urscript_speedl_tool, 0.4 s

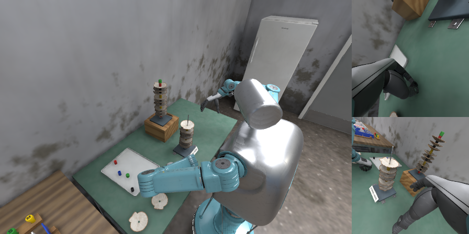R 272 663 938, -4 95 -30, -99 0 14, 96, tips 15 -13 123, 24 106 124, 7 106 125. L -4 913 563, -18 95 -25, 80 0 -60, 5, tips 15 -33 124, 15 -61 126, 6 -43 74. Base. Camera 930, 2 61 79, 100 -4 0

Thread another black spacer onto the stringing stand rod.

speedl(in_tool([0.000, 0.000, 0.000, 0.00, 0.00, 0.00]), a=5) # right
rq_move(0) # right
set_thumb([0.000, 0.000, 0.000]) # right
set_index([0.000, 0.000, 0.000]) # right
set_middle([0.000, 0.000, 0.000]) # right
speedl(in_tool([-0.003, 0.000, -0.008, 0.00, 0.00, 0.00]), a=5) # left
rq_move(255) # left
set_thumb([0.002, -0.017, -0.006]) # left
set_index([0.004, 0.019, -0.008]) # left
set_middle([0.000, -0.001, -0.009]) # left
set_base([0.000, 0.000, 0.000])
